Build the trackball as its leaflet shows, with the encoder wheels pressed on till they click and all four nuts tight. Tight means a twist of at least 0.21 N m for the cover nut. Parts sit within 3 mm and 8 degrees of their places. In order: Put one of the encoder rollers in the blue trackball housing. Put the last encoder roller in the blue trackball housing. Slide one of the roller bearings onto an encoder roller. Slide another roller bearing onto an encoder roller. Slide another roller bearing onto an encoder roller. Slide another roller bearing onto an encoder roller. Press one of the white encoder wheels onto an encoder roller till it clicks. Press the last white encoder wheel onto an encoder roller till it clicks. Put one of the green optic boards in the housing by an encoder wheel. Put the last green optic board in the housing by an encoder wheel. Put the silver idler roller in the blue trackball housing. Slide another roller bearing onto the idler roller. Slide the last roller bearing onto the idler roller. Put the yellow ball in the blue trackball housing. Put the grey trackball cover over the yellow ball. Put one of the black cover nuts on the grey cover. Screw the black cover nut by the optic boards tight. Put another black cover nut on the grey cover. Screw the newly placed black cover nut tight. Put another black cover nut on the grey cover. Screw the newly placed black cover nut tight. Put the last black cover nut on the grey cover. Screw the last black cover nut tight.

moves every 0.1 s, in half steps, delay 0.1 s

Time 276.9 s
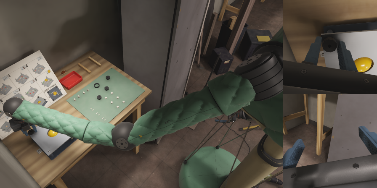C551 R635821474402514517511466593110e780731436 L369762396499600500585501553033e492710366

L502496500500500500467
hold
hold
hold
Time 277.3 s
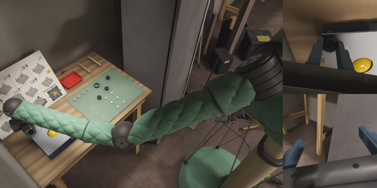C551 R635821474402514517511466593110e780731436 L369762396500600500585500553026e492709366

L502494500500526502500e494490492
L502494500500570502500
L504494498498602500500
L504494498498612500500
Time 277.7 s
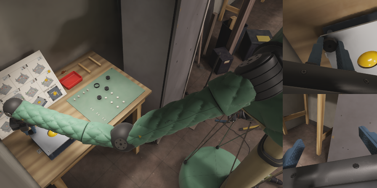C551 R635821474402514517511466593110e780731436 L369762396499600500599501513026e491707362

L502494500498614500500
L502494500500612500500
L502494500500614500500
L504494500498616500500e487474483
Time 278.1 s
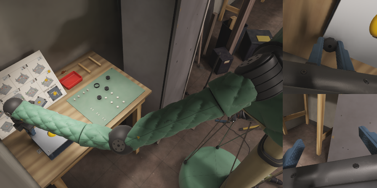C551 R635821474402514517511466593110e780731436 L369762396499600500583500444025e490705359

L504494500498616500500
L504494500498612500500
L504494500498614500500
L504494500498614500500
